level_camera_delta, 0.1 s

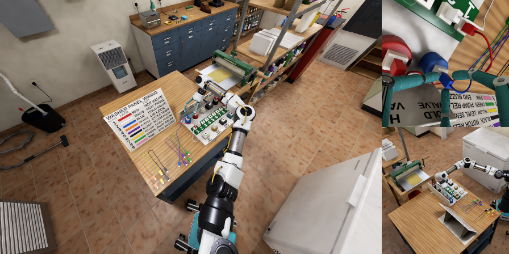R -18 816 651, -44 81 -38, -61 -58 -53, 26, tips 0 -18 199, 17 9 199, -17 10 200. Base. Head -71 56. Camera 901, 0 83 56, 100 0 0

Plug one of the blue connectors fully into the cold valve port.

R501493501508500491501t500498500i501500500m500500500
